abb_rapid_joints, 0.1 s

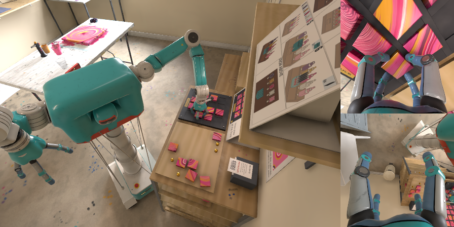R joints 99 69 -49 109 123 -115 -16, 342 -242 1268, 0 1 -100, 0 100 1, 126, tips 0 -73 123, 72 0 123, 0 72 123, -72 0 123. L joints 56 110 -96 123 -96 47 63, 246 520 881, -1 1 -100, 81 59 0, 50, tips 0 32 123, 31 0 123, 0 -32 123, -33 0 123. Torso joints 487. Base. Camera 775 -26 1781, -55 33 -76, 56 83 -4
T_ROB_R: MoveAbsJ [99.3,68.8,-48.6,109.5,123.4,-115.1,-15.7], vmax, fine, tool0;
T_ROB_R: g_MoveTo 126.1;
T_ROB_R: Set_thumb [0.0,-72.6,123.2];
T_ROB_R: Set_index [72.4,0.0,123.3];
T_ROB_R: Set_middle [0.0,72.4,123.3];
T_ROB_R: Set_ring [-72.4,0.0,123.3];
T_ROB_L: MoveAbsJ [55.5,110.2,-96.1,123.3,-96.0,46.8,62.7], vmax, fine, tool0;
T_ROB_L: g_MoveTo 50.4;
T_ROB_L: Set_thumb [0.0,32.0,122.7];
T_ROB_L: Set_index [30.6,0.0,122.7];
T_ROB_L: Set_middle [0.0,-31.8,122.9];
T_ROB_L: Set_ring [-32.6,0.0,122.9];
Set_torso [487.0];
Set_base [0.0,0.0,0.0];

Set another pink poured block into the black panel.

T_ROB_L: MoveAbsJ [55.9,110.8,-95.7,123.6,-95.3,47.4,62.2], vmax, fine, tool0;
T_ROB_L: g_MoveTo 51.2;
T_ROB_L: Set_thumb [0.0,32.1,122.7];
T_ROB_L: Set_index [33.3,0.0,122.7];
T_ROB_L: Set_middle [0.0,-32.0,122.8];
T_ROB_L: Set_ring [-33.0,0.0,122.8];
Set_base [0.0,0.1,0.0];
